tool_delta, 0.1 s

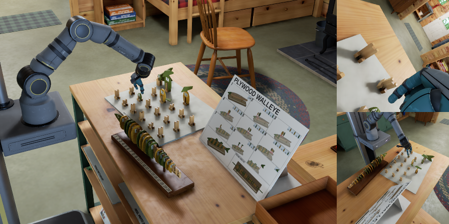R -132 993 1764, 15 98 9, -56 0 83, 22, tips 13 15 105, 13 63 105, 5 36 62. Base. Camera 1059, 0 53 85, 100 0 0

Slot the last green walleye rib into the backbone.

R501501505500500500501t500499500m500500500
